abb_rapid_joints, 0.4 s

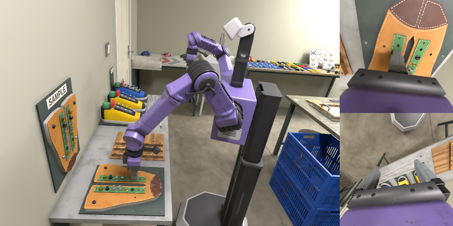R joints 155 62 68 122 3 -133 109, 325 -224 318, 0 0 -100, 0 100 0, 94. L joints 156 29 -21 112 -16 -43 17, 413 450 33, 0 0 -100, -28 96 0, 0. Torso joints 718. Base. Camera 140 1113 707, 19 -87 -45, -97 -25 8
T_ROB_R: MoveAbsJ [154.7,61.8,67.8,122.0,2.8,-133.1,109.2], vmax, fine, tool0;
T_ROB_R: g_MoveTo 94.0;
T_ROB_L: MoveAbsJ [155.9,29.2,-21.0,112.0,-15.7,-42.6,17.2], vmax, fine, tool0;
T_ROB_L: g_MoveTo 0.0;
Set_torso [717.8];
Set_base [0.0,0.0,0.0];

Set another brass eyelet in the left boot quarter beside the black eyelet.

T_ROB_R: MoveAbsJ [154.7,62.0,67.7,122.0,2.7,-133.1,109.2], vmax, fine, tool0;
T_ROB_L: MoveAbsJ [158.6,26.0,-18.5,114.3,-13.9,-45.1,21.0], vmax, fine, tool0;
T_ROB_L: g_MoveTo 24.0;
